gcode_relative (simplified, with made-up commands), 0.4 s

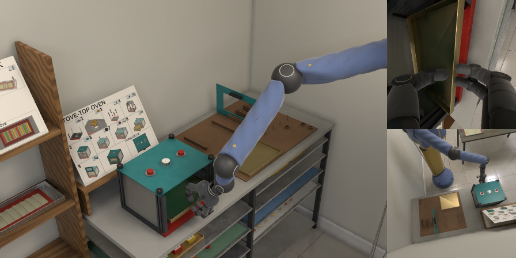R 949 113 86, 55 -34 -76, -65 40 -65, 13, tips 0 -18 159, 15 17 160, -15 17 160. Base. Camera 594 1622 1440, 19 -82 -54, -98 -21 -2

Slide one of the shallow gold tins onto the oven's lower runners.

G91 G1 X2.5 Y-2.0 Z-0.2 A-0.2 B-0.4 C0.0 S12.4
